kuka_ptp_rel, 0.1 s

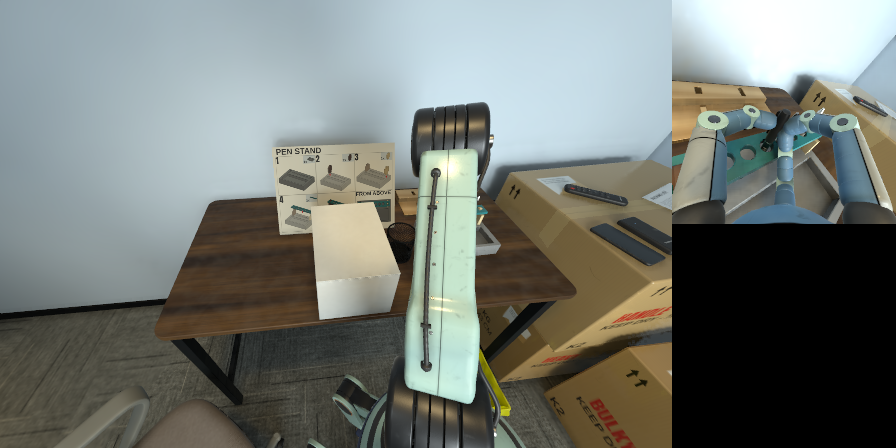R joints 76 39 123 15 -67 102, 52 -643 879, -1 -99 -10, -100 1 -8, 6, tips 0 -17 133, 6 5 131, -6 5 131. Torso joints 128. Base. Head -58 42. Camera 32 139 1384, 40 -63 -67, -85 -53 0

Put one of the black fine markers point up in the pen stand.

GRIP(0.0)
SET_thumb({thumb_x 0.0, thumb_y -1.6, thumb_z 0.5})
SET_index({index_x 3.5, index_y 1.6, index_z 1.2})
SET_middle({middle_x -3.1, middle_y 1.9, middle_z 1.3})
